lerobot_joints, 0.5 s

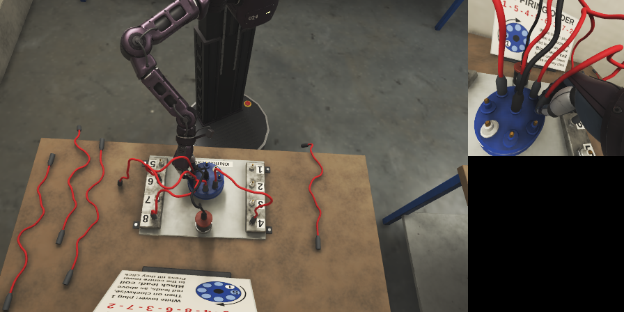R joints 74 80 -106 100 25 -44 121, 482 -446 961, 33 16 -93, 58 -81 6, 10, tips 11 25 106, 18 48 107, 3 48 105, -8 34 56, -18 33 50. Torso joints 773. Base. Camera 919 -626 2069, -35 28 -90, 48 88 8
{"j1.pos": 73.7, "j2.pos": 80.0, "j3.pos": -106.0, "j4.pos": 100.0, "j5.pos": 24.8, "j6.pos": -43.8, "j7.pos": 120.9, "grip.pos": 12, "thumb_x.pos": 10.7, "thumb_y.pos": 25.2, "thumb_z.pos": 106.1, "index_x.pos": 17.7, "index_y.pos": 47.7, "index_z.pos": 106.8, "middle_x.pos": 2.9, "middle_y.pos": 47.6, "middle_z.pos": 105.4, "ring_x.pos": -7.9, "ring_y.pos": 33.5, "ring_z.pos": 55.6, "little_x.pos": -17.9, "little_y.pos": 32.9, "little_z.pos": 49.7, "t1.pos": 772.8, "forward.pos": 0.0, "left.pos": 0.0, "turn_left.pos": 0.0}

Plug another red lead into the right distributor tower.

{"j1.pos": 74.3, "j2.pos": 80.8, "j3.pos": -105.6, "j4.pos": 101.0, "j5.pos": 26.3, "j6.pos": -44.5, "j7.pos": 119.2, "grip.pos": 0, "thumb_x.pos": 12.7, "thumb_y.pos": 60.2, "thumb_z.pos": 91.1, "index_x.pos": 16.7, "index_y.pos": 41.3, "index_z.pos": 104.6, "middle_x.pos": 3.9, "middle_y.pos": 37.8, "middle_z.pos": 101.7, "ring_x.pos": -7.9, "ring_y.pos": 33.9, "ring_z.pos": 55.3, "little_x.pos": -17.8, "little_y.pos": 32.9, "little_z.pos": 49.8, "t1.pos": 772.6, "forward.pos": -0.1, "left.pos": -0.1, "turn_left.pos": 0.0}
